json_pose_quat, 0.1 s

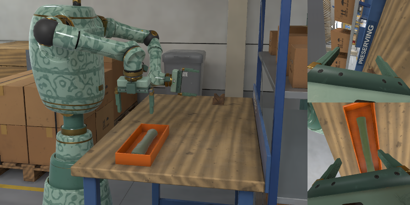R 419 -382 1007, 0 16 -99, 100 1 0, 110. L 570 214 1004, 100 1 -8, -8 1 -100, 110. Base. Camera 793 -1745 1359, -21 95 -23, 98 22 0
{"right": {"position": [0.419, -0.382, 1.007], "rotation": [0.055, -0.701, -0.708, -0.057], "gripper": 0.110}, "left": {"position": [0.570, 0.214, 1.004], "rotation": [0.485, -0.520, 0.520, -0.473], "gripper": 0.110}, "base": [0.000, 0.000, 0.000]}

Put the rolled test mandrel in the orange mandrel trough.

{"right": {"position": [0.416, -0.382, 1.011], "rotation": [0.059, -0.701, -0.708, -0.055]}, "left": {"position": [0.571, 0.214, 1.004], "rotation": [0.485, -0.520, 0.521, -0.472]}}
